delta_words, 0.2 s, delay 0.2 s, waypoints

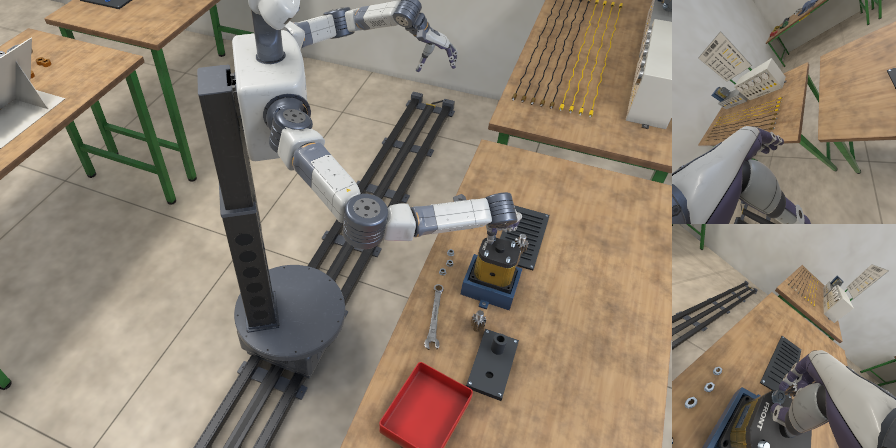R 385 1190 1068, -1 100 -1, 46 1 89, 10, tips 15 30 124, 16 64 125, 6 45 62, -10 42 56, -22 42 51. L 297 1074 1717, 0 100 0, -99 0 -17, 96, tips 15 12 123, 21 -106 124, 4 -106 125, -13 -107 122, -28 -104 102. Base. Camera 1372, -2 73 69, 100 3 0

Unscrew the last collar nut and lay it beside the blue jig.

R cw 39 open 1t500500500i500501500m500499504r500500502l501499501 L right 0 B500500500
